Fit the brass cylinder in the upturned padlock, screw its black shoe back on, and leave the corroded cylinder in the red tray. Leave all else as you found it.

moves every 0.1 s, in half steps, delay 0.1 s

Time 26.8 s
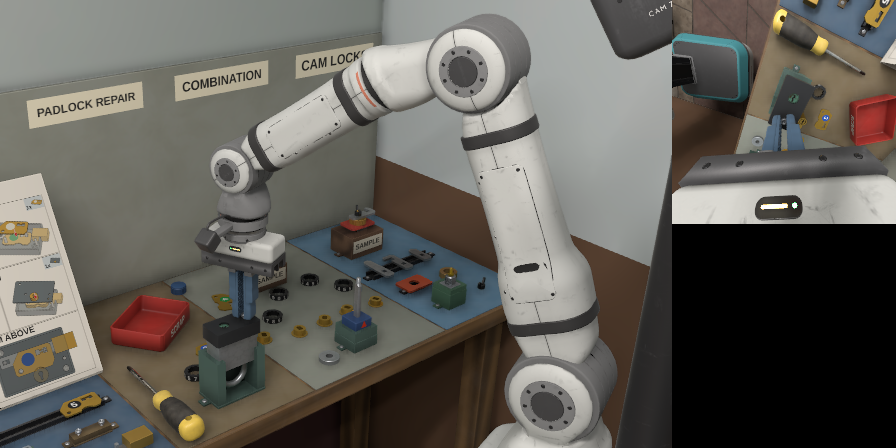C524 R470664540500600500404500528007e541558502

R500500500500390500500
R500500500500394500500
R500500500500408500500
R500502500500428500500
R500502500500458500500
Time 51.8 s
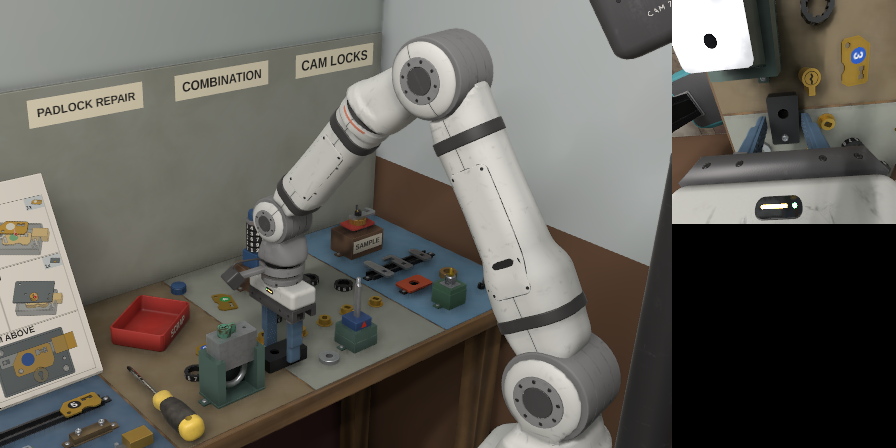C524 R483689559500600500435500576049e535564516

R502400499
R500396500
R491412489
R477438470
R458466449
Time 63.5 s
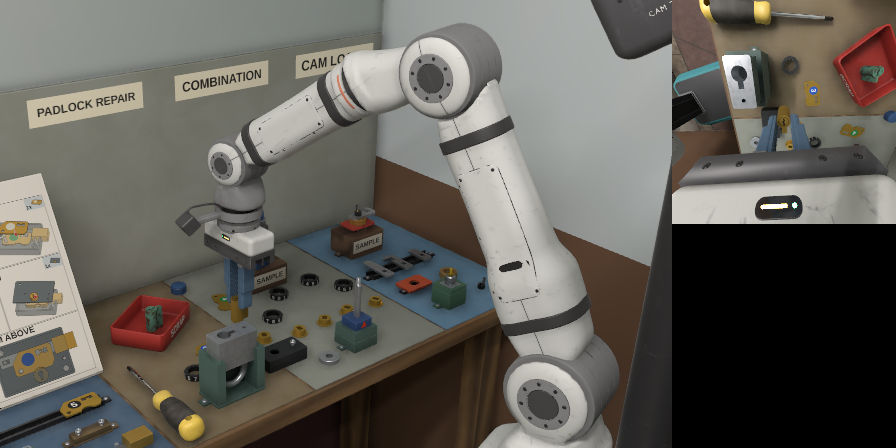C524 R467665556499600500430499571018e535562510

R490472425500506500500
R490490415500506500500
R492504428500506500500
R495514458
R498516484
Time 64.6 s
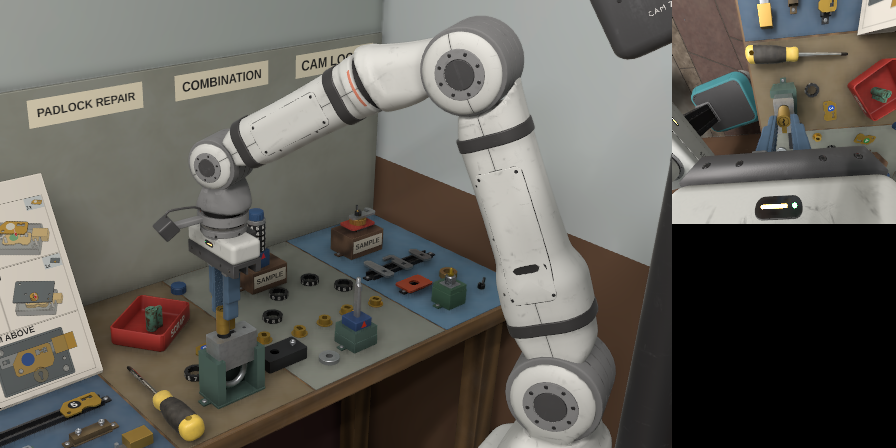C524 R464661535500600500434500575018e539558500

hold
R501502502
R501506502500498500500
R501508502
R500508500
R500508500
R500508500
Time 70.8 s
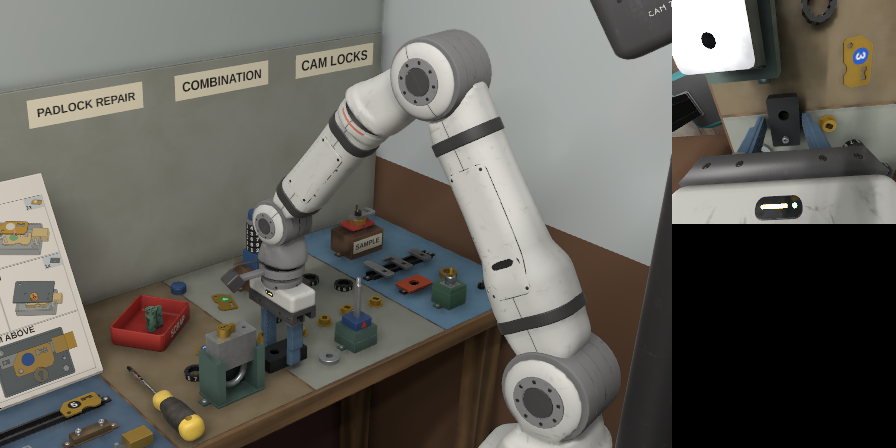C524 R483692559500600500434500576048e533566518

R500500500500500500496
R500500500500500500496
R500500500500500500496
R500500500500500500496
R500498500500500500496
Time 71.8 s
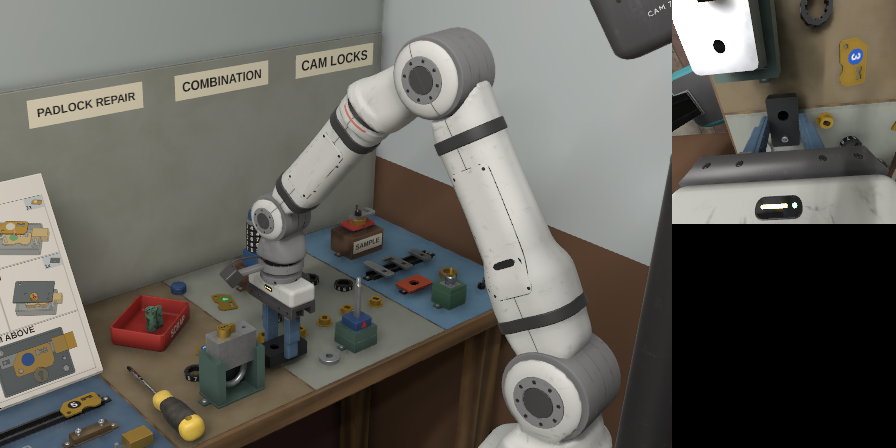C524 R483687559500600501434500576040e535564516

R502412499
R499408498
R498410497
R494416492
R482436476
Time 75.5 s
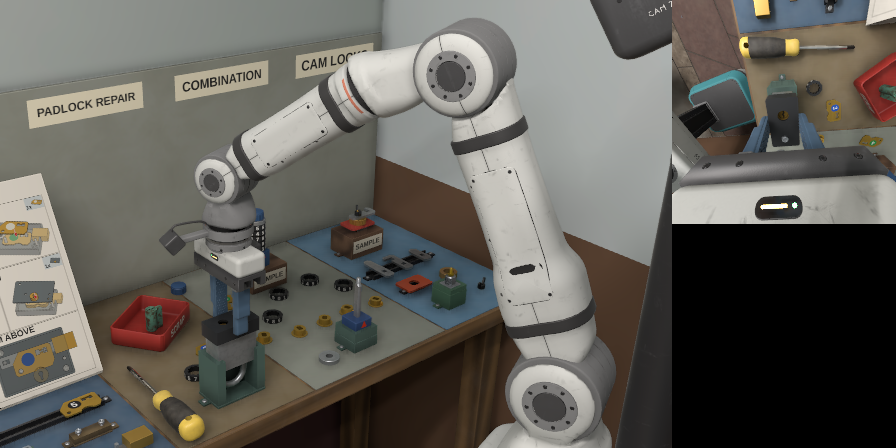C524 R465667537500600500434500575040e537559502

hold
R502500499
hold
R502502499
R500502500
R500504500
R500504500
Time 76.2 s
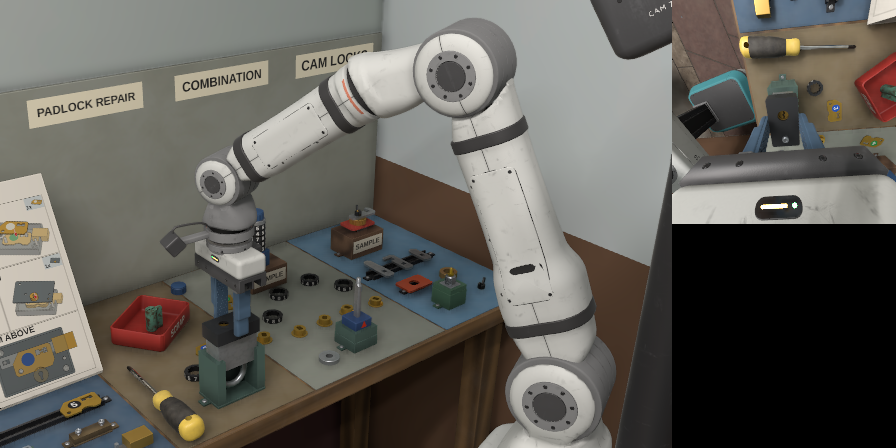C524 R466667537500600500434500575040e537560502

R500504500
hold
hold
R500502500500500500510
R500502500500500500508
hold
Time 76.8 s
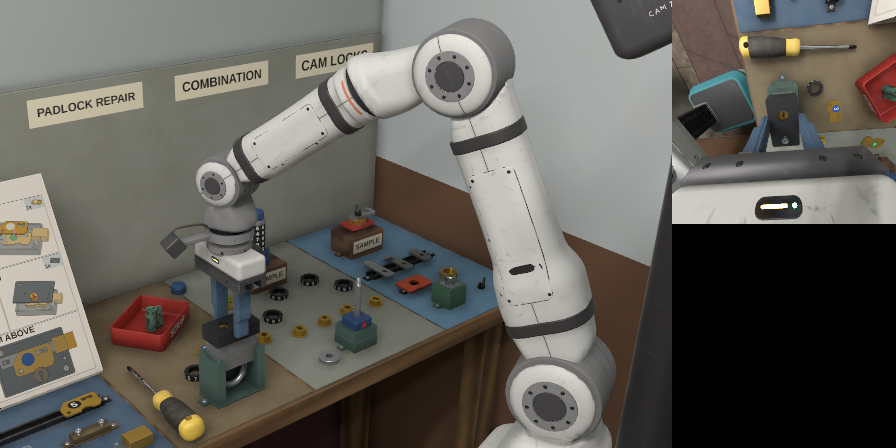C524 R466668537500600500434500575048e537560502

hold
R500492500
R500478500
R501474502500488500500
R504480502500470500500
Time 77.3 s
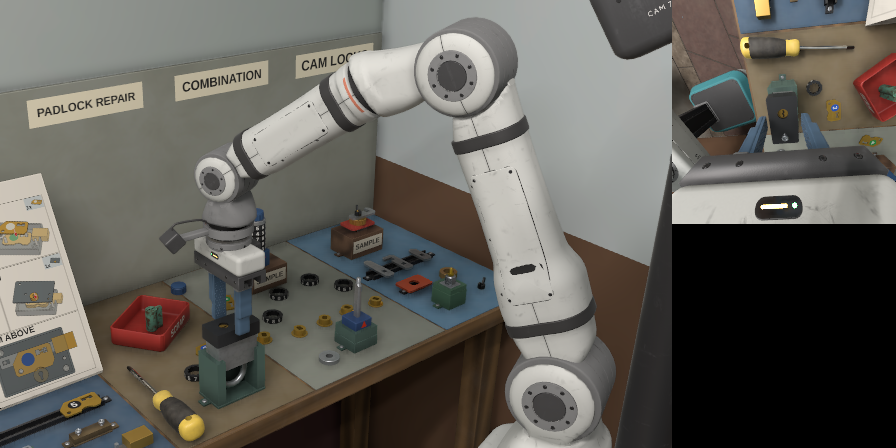C524 R466665537500600500431500573048e538559501

R505490504500448500500
R506498505500426500500
R508502507500414500500
R509502508500410500500
R509500508500408500500
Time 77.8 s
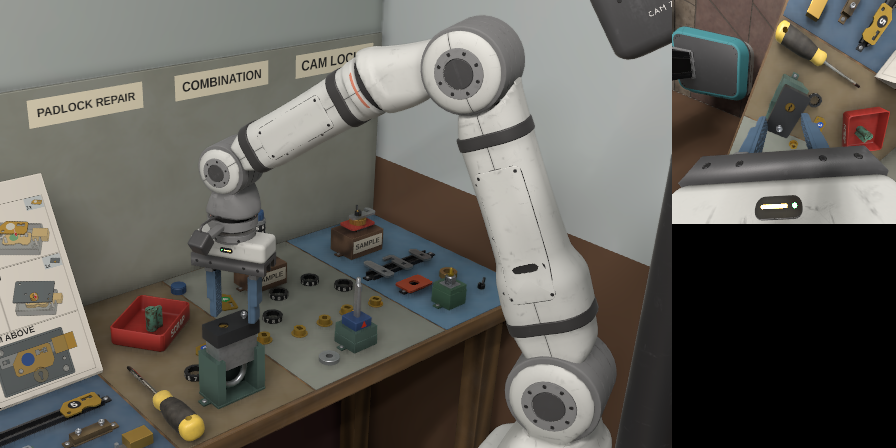C524 R467664538500600500401500514048e540559502

R508500507500408500500
R508500507498410501500
R508502507498410501500
R508502507500418500500
R504502505500434500500
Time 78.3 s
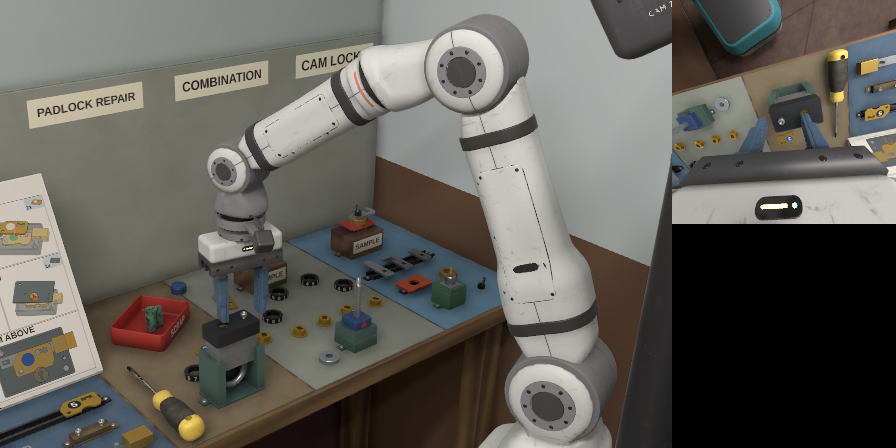C524 R470664540500600500423500436048e541558502

R501502502500458500500
R500502500500482500500
hold
hold
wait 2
R500500500500500500460
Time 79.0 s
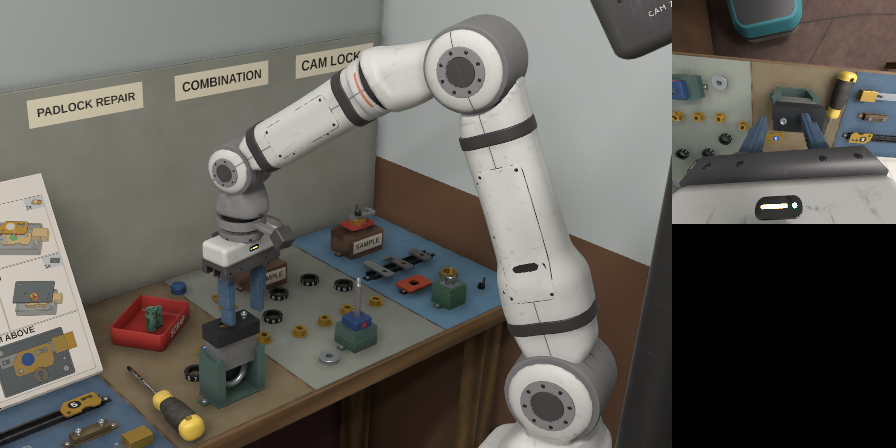C524 R470665540500600500437500422048e540558502

R500500500500500500460
R502500499500500500460
R502500499500500500460
R500498500501500502464
hold
R500500500500500500500
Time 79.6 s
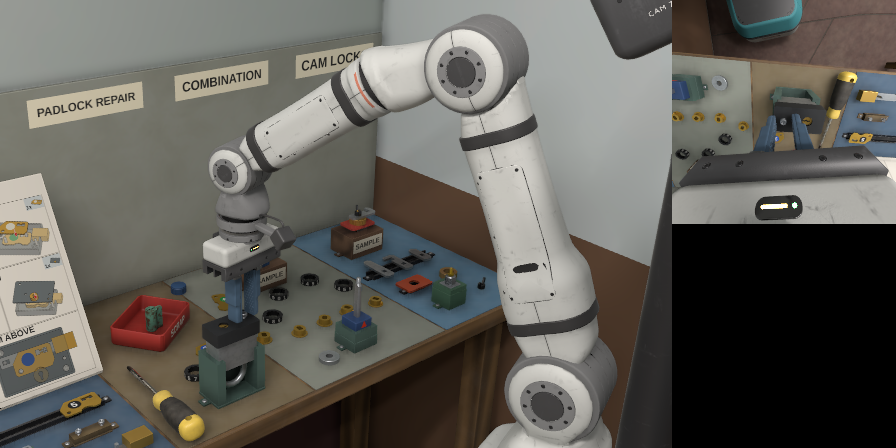C524 R470664540500600501437500422013e541558502

hold
hold
hold
R499500498500516500500
R500500497500542500500
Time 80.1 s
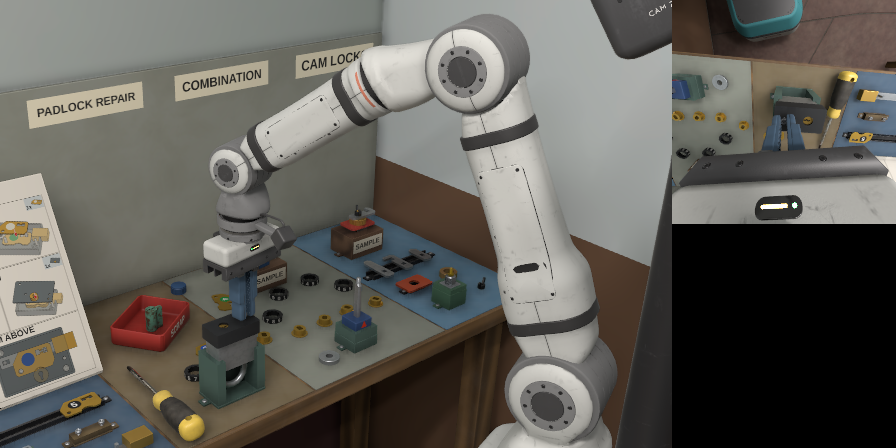C524 R470664541500600501434500425008e541558502

R500502497500570500500
R500502497500594500500
R500502497500608500500
R500502497500612500500
R500502497500612500500
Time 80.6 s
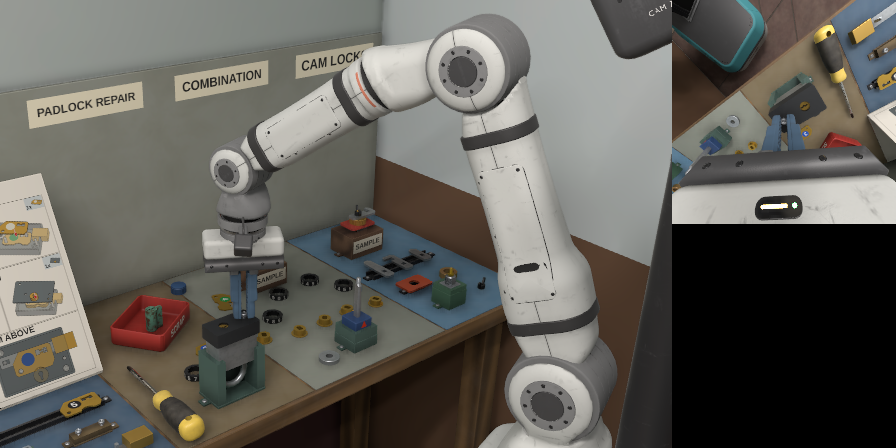C524 R470664541500600501400500501008e541558502

R499502498500612500500
R499502498498612501500
R499502498498612501500
R499502498500612500500
R499500498500612500500
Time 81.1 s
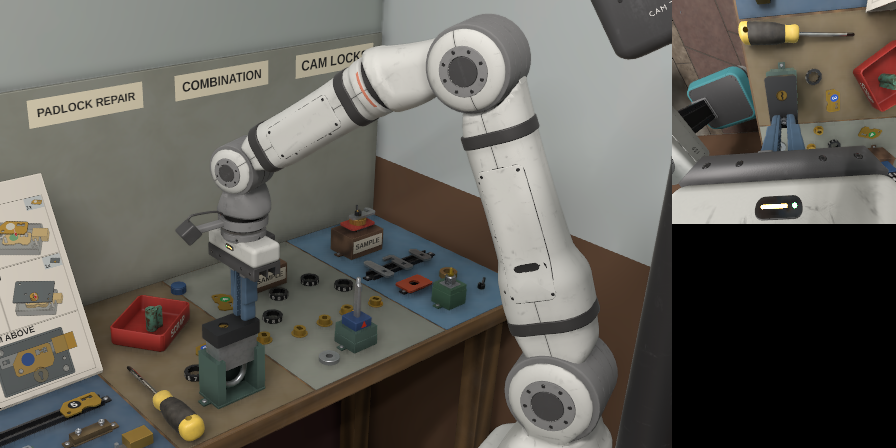C524 R470665541500600501450499587008e541558502

R499500498500610500500
R499502498500610500500
R499500498500612500500
R499500498500612500500
R499500498500610500500
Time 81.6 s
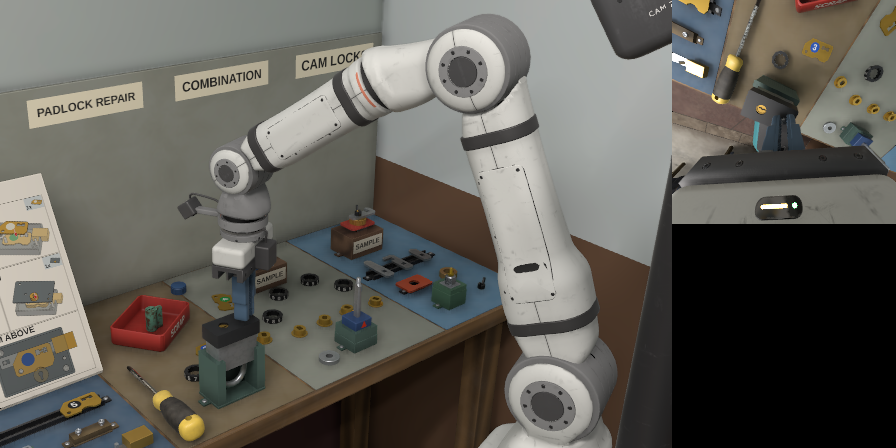C524 R470665540500600500550500587008e541558502

R499500498500610500500
R500500500500610500500
R500500500500610500500
R500498500500610500500
R500498500500610500500
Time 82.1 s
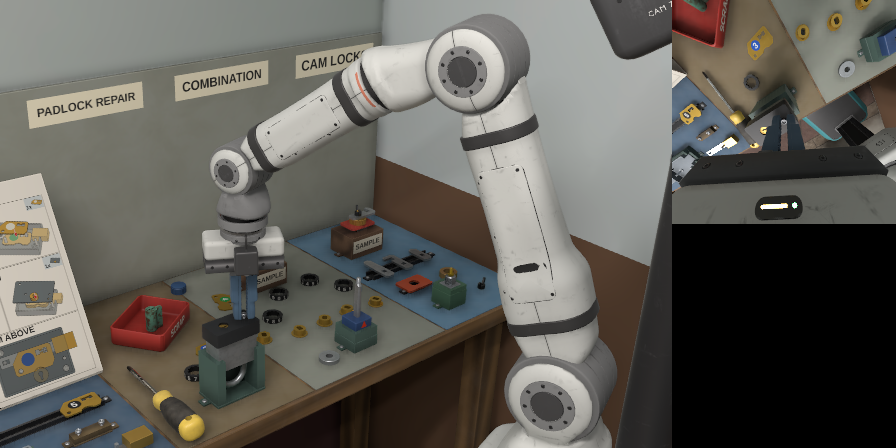C524 R470665540500600500600500501008e541558502

R500498500500610500500
R500498500500612500500
R500496500500612500500
R500496500500610500500
R500496500499610498500
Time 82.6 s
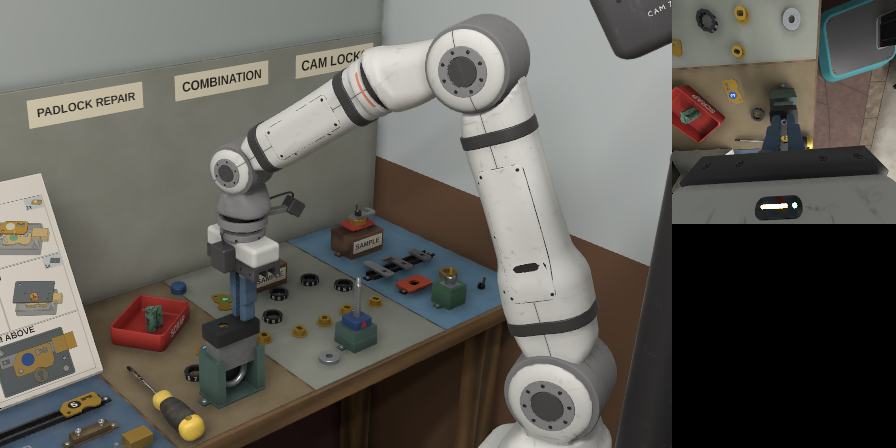C524 R470665540500600500560500420008e541558502

R502496499499610498500
R502496499500600500500
R502496499500584500500
R502496499499558498500
R502496499499526498500
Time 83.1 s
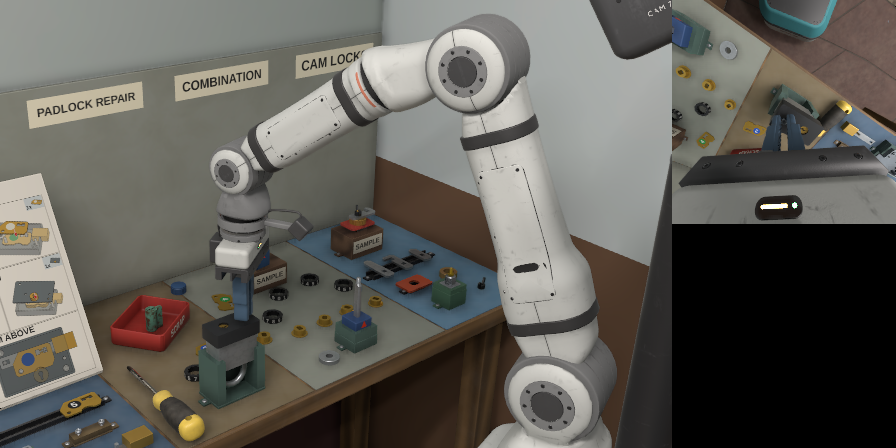C524 R470665540500600500472500404008e541558502

R502496499500506500500
hold
hold
R502496499500500500510
R502496499500500500507
hold
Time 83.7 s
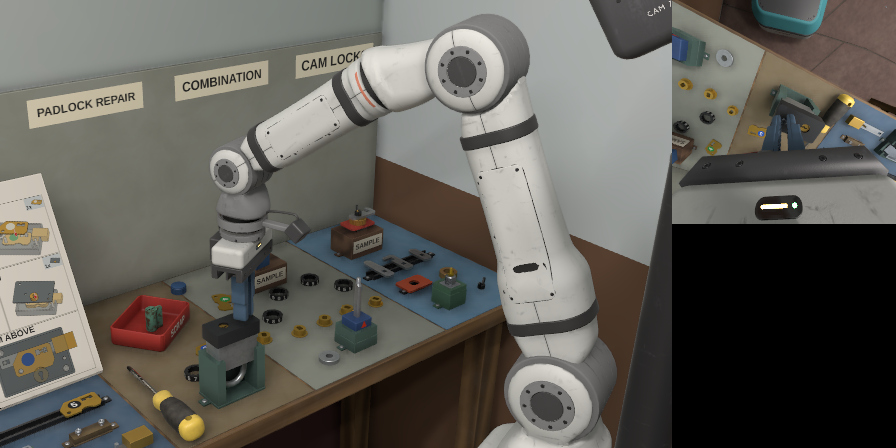C524 R470665540500600500469500405010e541558502

hold
R500502500499484498500
R500504500500456500500
R500502500500430500500
R500500500500406500500
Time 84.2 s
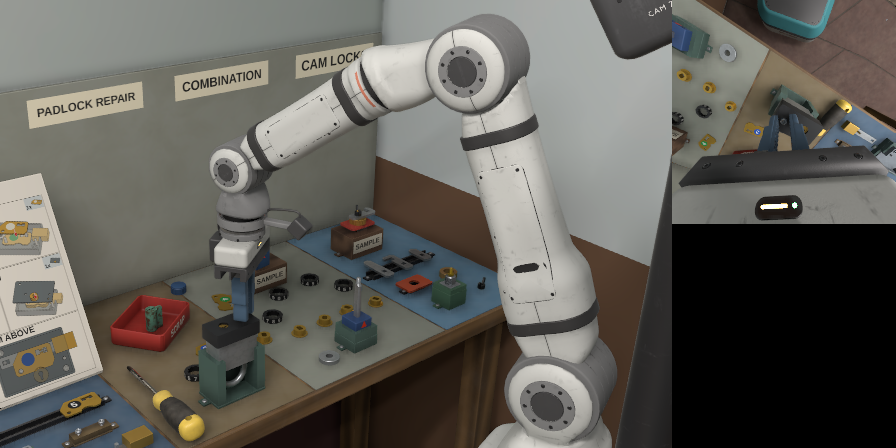C524 R470665540500600500491500400015e541558502

R500500500500394500500
R500500500500390500500
R500500500498390501500
R500500500498390501500
R500500500500390500500
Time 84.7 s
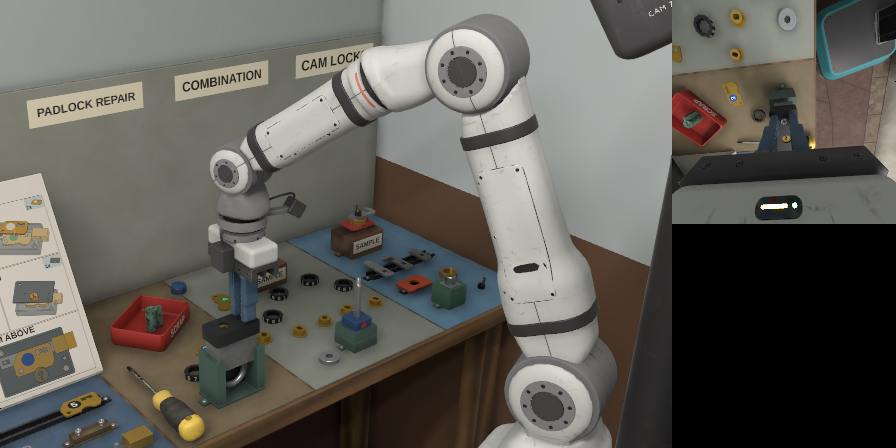C524 R470665540500600500578500438015e541558502

R500498500500390500500
R500498500500390500500
R500500500500390500500
R502500499500390500500
R502500499500390500500
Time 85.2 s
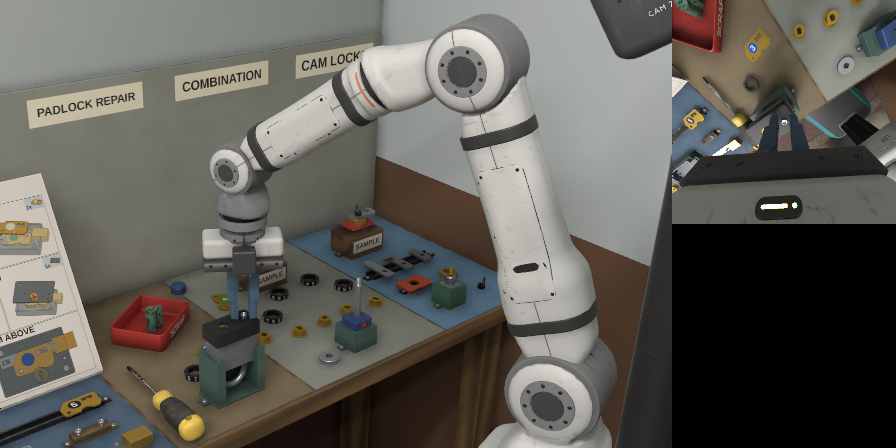C524 R470665540500600500593500536015e541558502

R500500500500390500500
R500500500500388500500
R500500500500388500500
R500500500500390500500
R500500500500390500500
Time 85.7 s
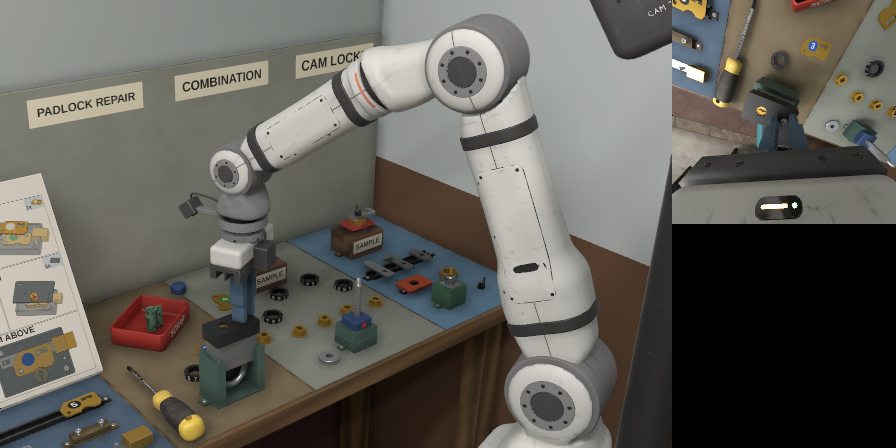C524 R470665540500600500516500599015e541558502

R500500500500390500500
R500498500500390500500
R500498500500390500500
R500500500500390500500
R500500500500390500500
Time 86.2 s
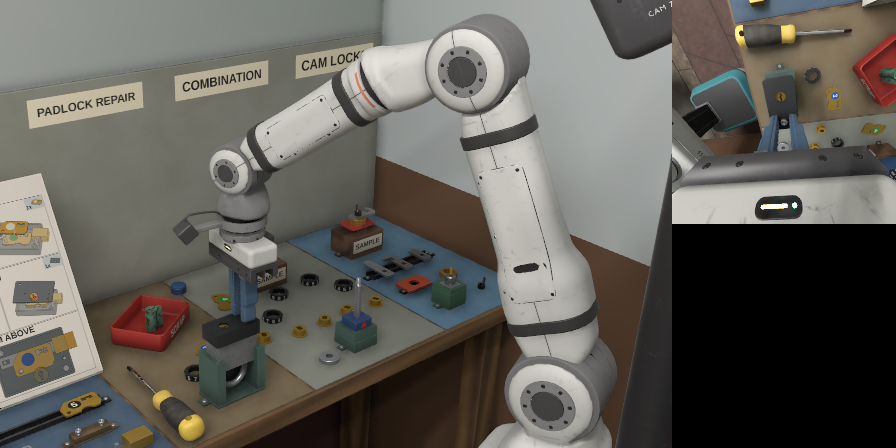C524 R470665540500600500423500564015e541558502

R500500500500390500500
R500500500498390501500
R501500502498390501500
R501500502500390500500
R502498499500398500500
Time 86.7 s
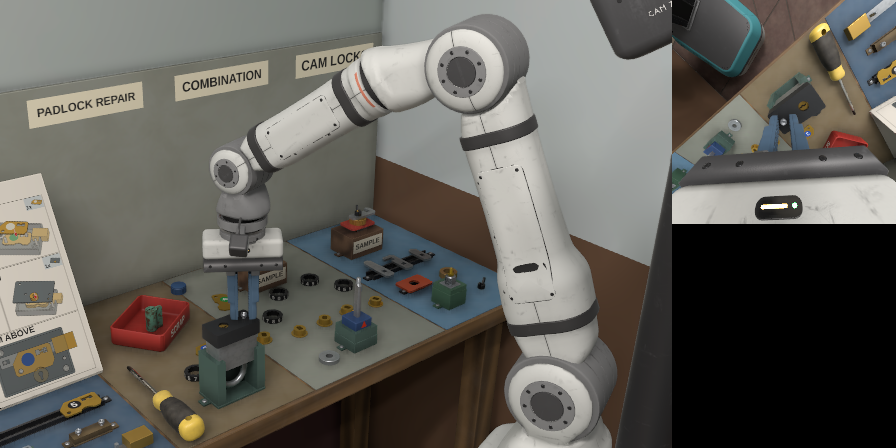C524 R470665540500600500403500476015e541558502

R500498497500416500500
R500500500500444500500
R500500500500474500500
hold
hold
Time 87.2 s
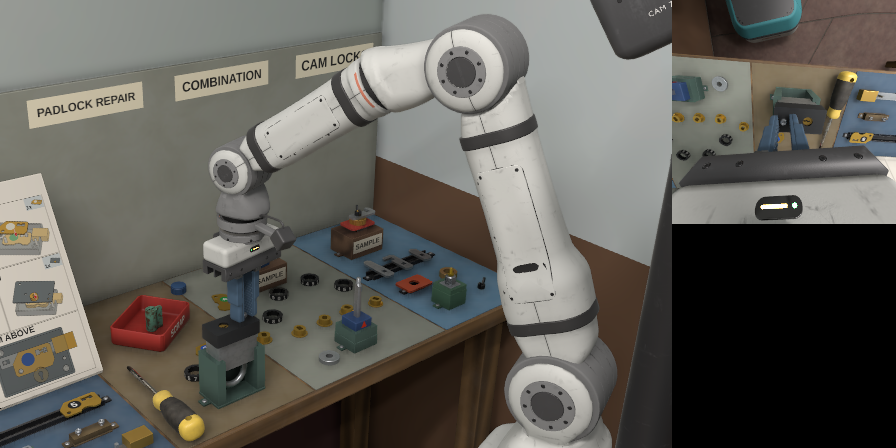C524 R470665540500600500437500422015e541558502

R500500500
R500500500500500500485
hold
hold
hold
hold
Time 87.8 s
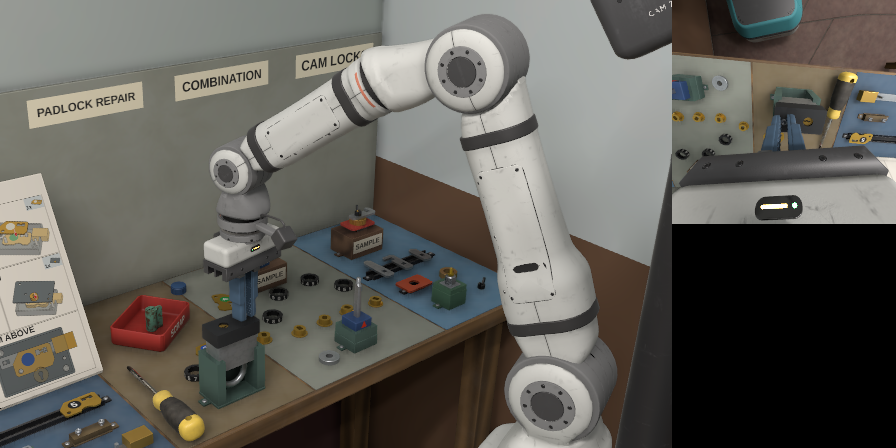C524 R470665540500600500437500422008e541558502

hold
R500500500500516500500
R500500500500542500500
R500500500500570500500
R500500500500594500500
R500500500500606500500
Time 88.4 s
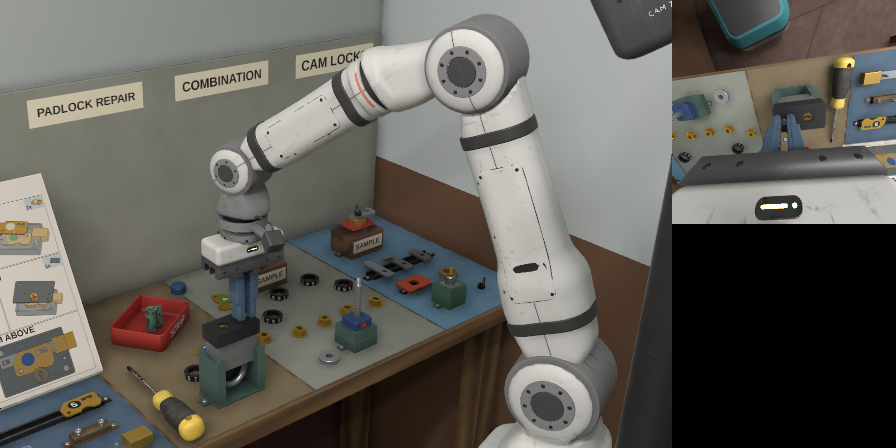C524 R470665540500600500417500444008e541558502

R500500500500610500500
R500500500502610499500
R500500500502610499500
R500500500500610500500
R500500500500610500500
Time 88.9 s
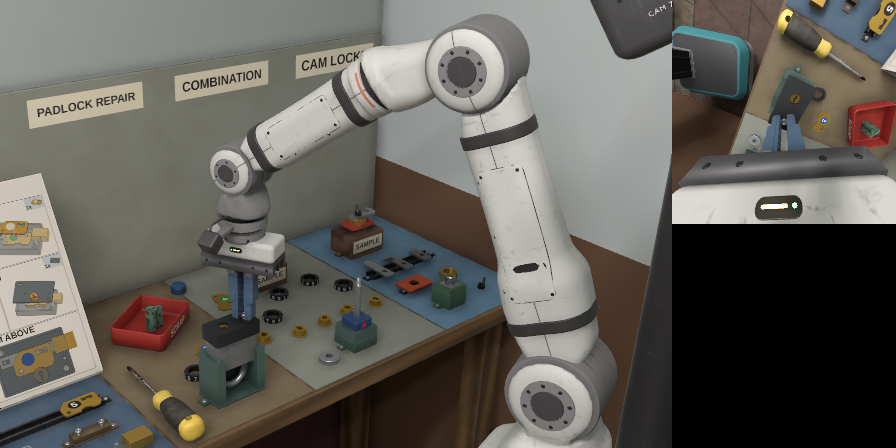C524 R470665540500600500414500551008e541558502

R500500500500610500500
R500500500500612500500
R500500500500612500500
R500500500499610498500
R500500500499610498500
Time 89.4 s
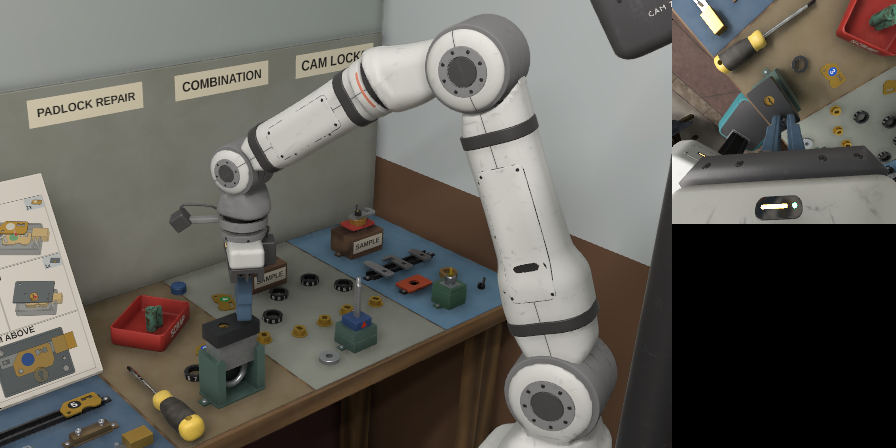C524 R470665540500600500500500600008e541558502

R500500500500610500500
R500500500500610500500
R500500500500610500500
R500500500500610500500
R500500500500610500500
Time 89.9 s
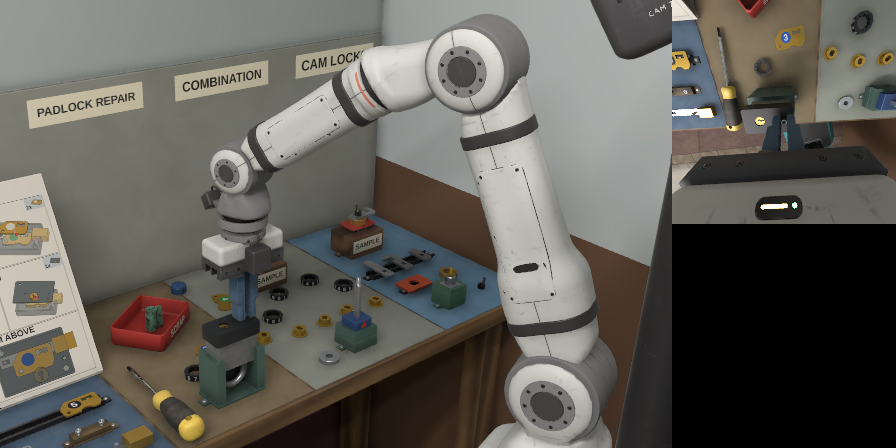C524 R470665540500600500586500551008e541558502

R499500498500610500500
R499500498499610498500
R499500498499610498500
R499500498500612500500
R499500498500612500500
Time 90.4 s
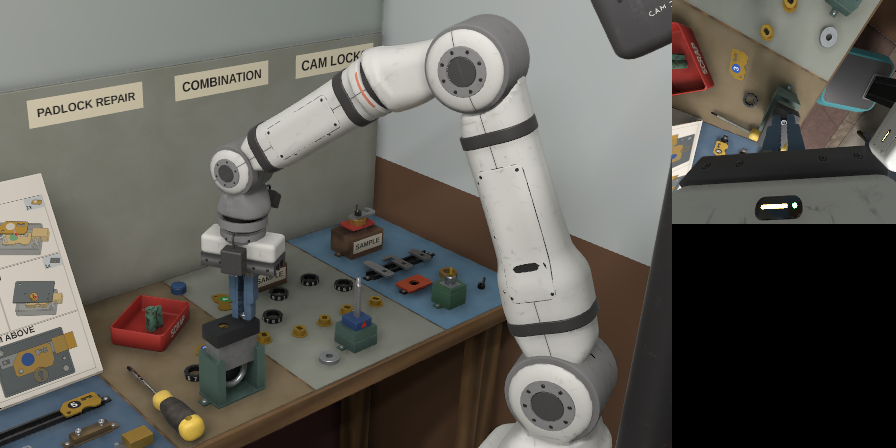C524 R470665540500600500592500461008e541558502

R499500498500610500500
R499500498500610500500
R499500498500610500500
R499500498500600500500
R499500498500584500500
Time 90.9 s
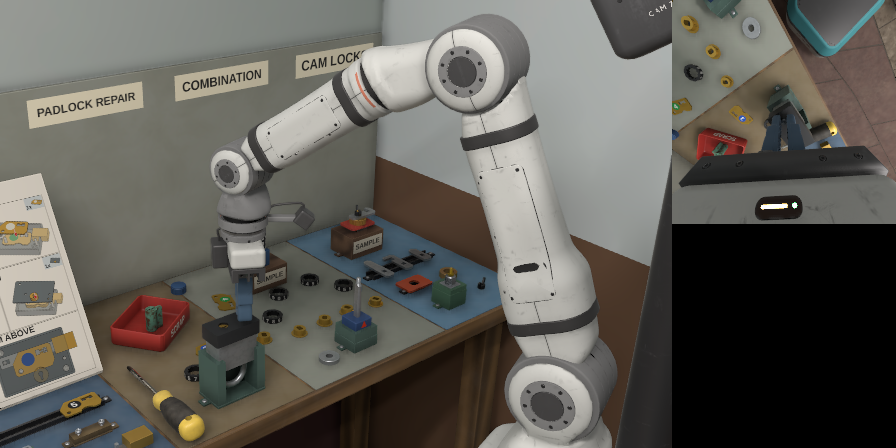C524 R470665540500600500513500401008e541558502

R499500498500558500500
R499500498500526500500
hold
hold
R500500500500500500510
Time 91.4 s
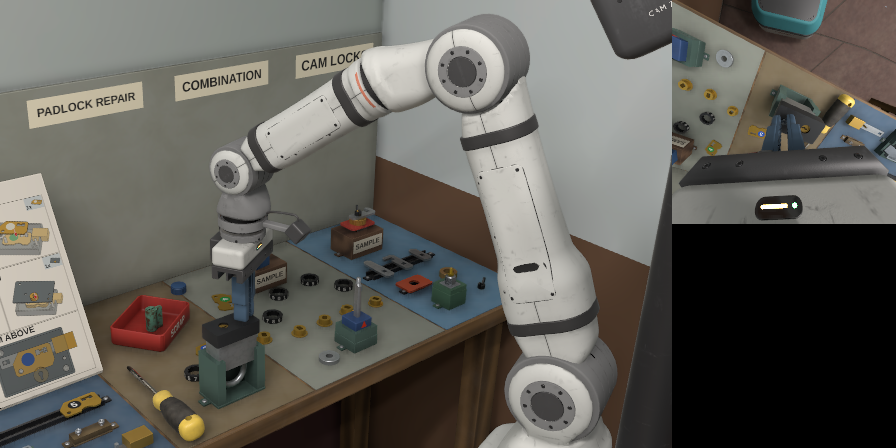C524 R470665540500600500469500405008e541558502

R500500500500500500507
hold
hold
R500500500500494500500
R500498500500470500500
R500498500500442500500
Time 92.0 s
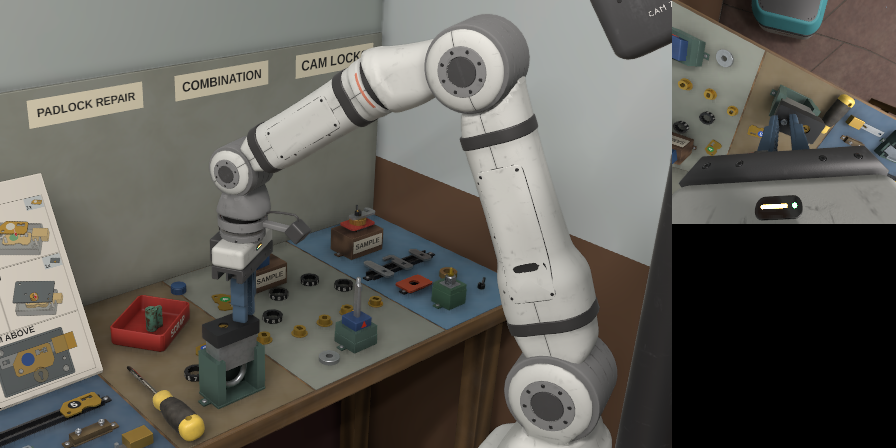C524 R470665540500600500473500404015e541558502

R500498500500416500500
R500500500500400500500
R500500500500392500500
R502500499500390500500
R502500499500390500500
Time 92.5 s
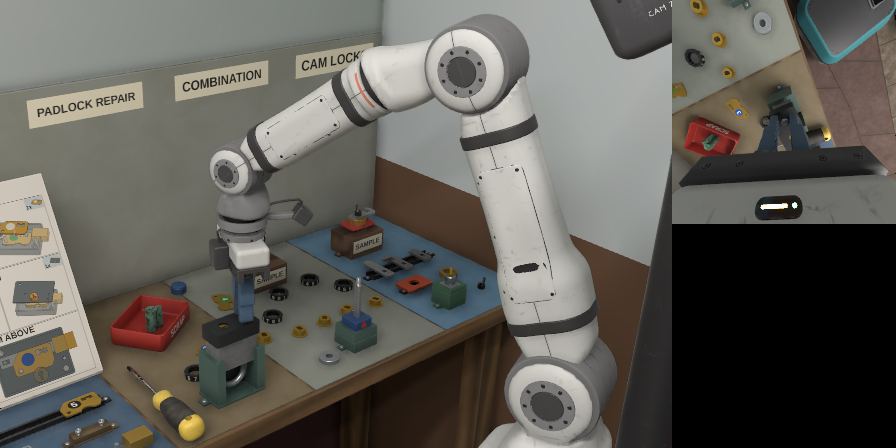C524 R470665540500600501556501417015e541558502

R500500500500390500500
R500500500500388500500
R500498500499388498500
R500498500499390498500
R500500500498390501500
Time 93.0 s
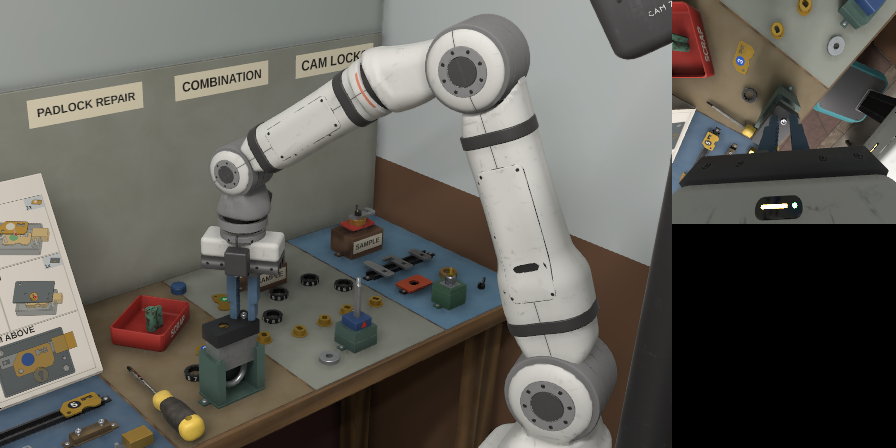C524 R470665540500600500600500506015e541558502

R500500500498390501500
R500500500500390500500
R500500500500390500500
R500500500500390500500
R500500500500390500500
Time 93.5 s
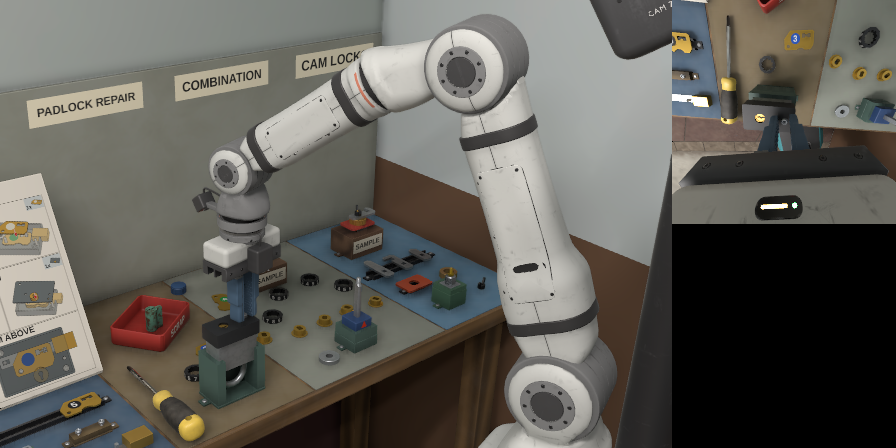C524 R470665540500600500546500589015e541558502

R500500500500390500500
R500500500500390500500
R502498499500390500500
R502500499500390500500
R500500500498390501500
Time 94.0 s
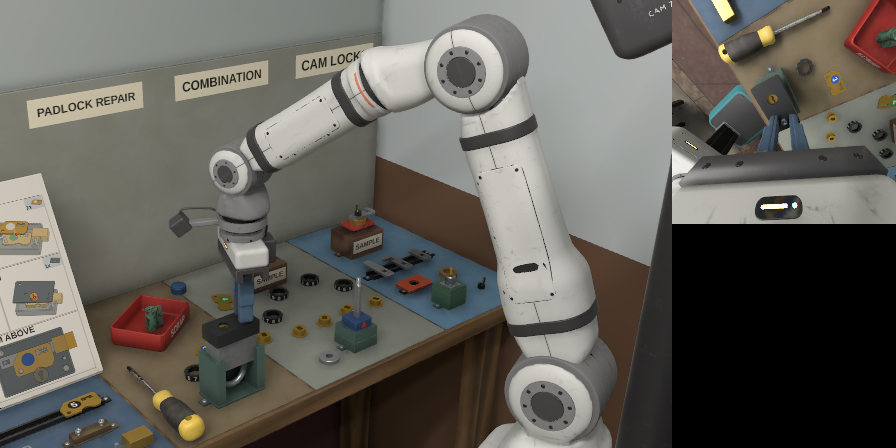C524 R470665540500600500447500585015e541558502

R500500500498390501500
R500500500500390500500
R500500500500388500500
R500498500500388500500
R500498500500390500500
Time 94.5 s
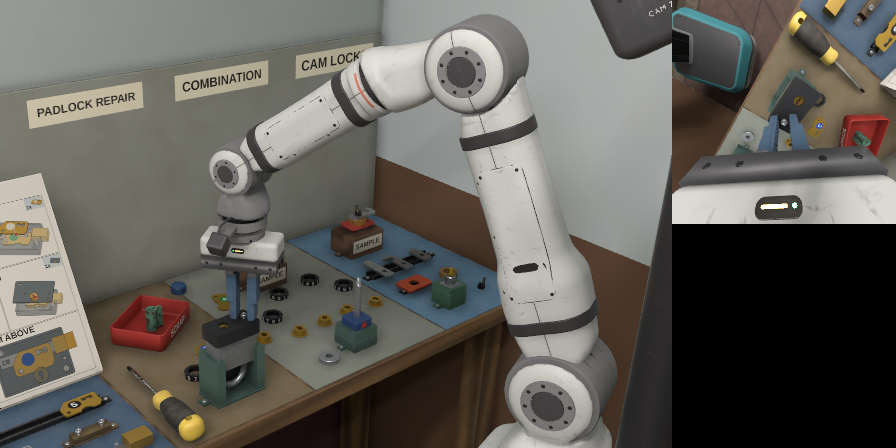C524 R470665540500600500400500507015e540558502

R500500500498394501500
R500500500498408501500
R500500500501428502500
R500500500501458502500
hold
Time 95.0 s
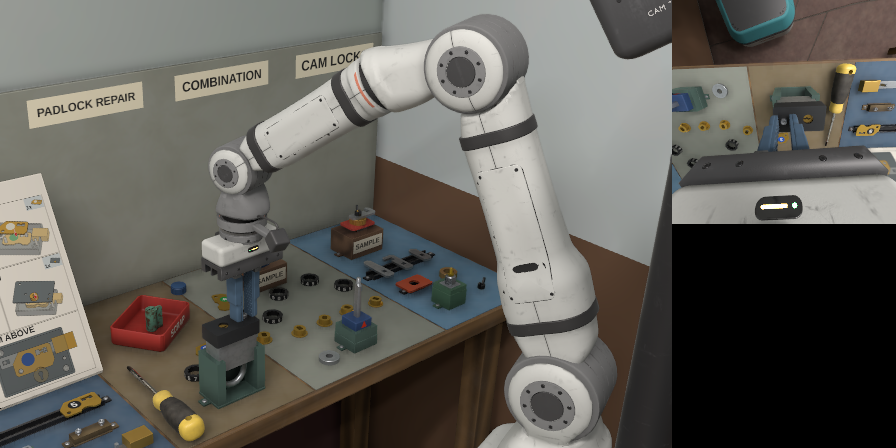C524 R470665540500600501435500424015e541558502

hold
hold
R502498499500500500485
hold
R500500500
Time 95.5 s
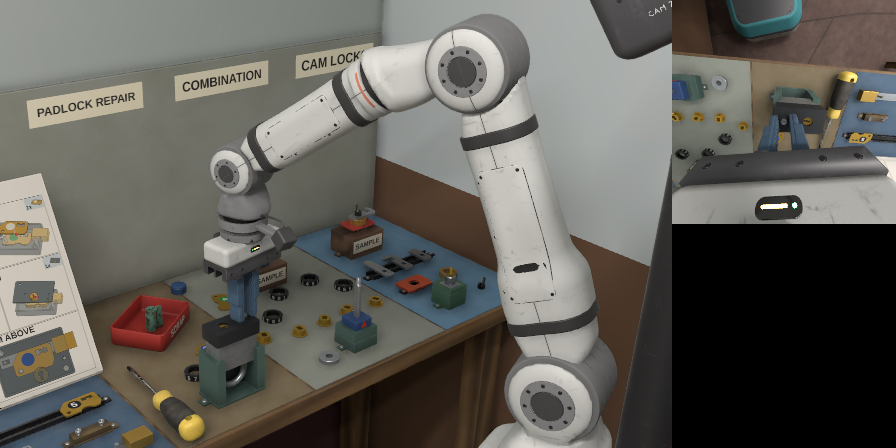C524 R470665540500600500437500422009e541558502

hold
R500500500500504500500
R500500500500528500500
R500500500500558500500
R500500500500584500500
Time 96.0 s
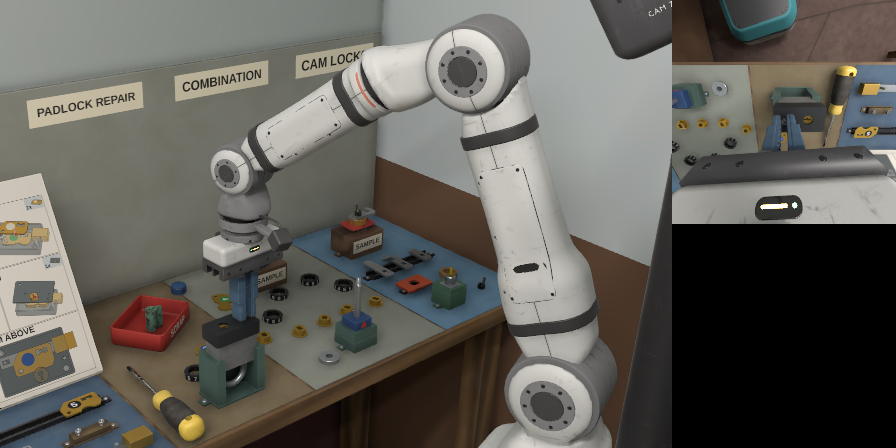C524 R470665540500600500426500432008e541558502

R500500500500602500500
R500500500500608500500
R500500500500610500500
R500500500499610498500
R500500500499610498500
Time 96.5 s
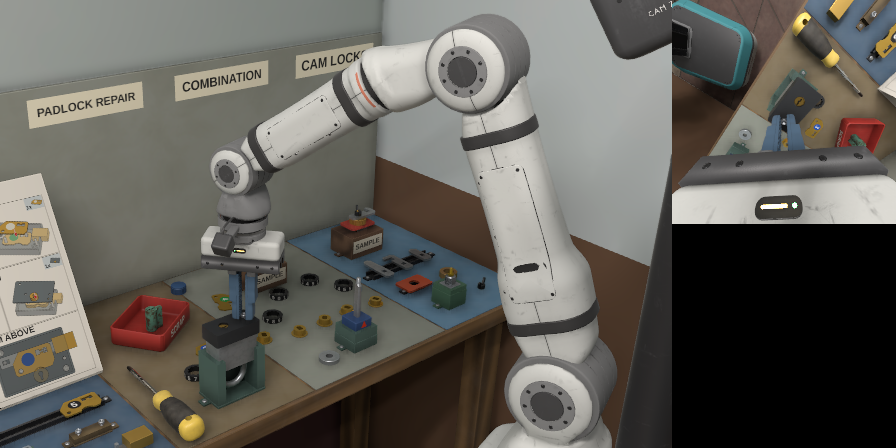C524 R470665540500600500405500532008e541558502

R500500500500610500500
R500500500500610500500
R500500500499610498500
R500500500499610498500
R502500499500612500500
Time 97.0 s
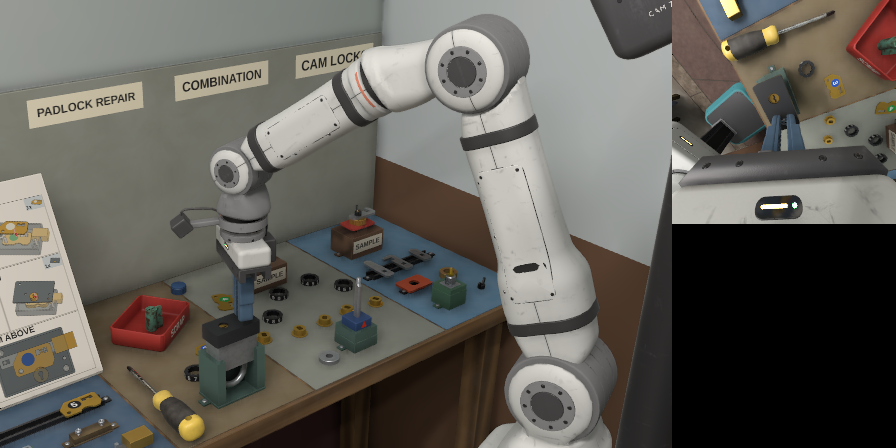C524 R470665540500600500469500595008e541558502

R502500499500612500500
R500500500499610498500
R500500500499610498500
R502500499500610500500
R502500499500610500500
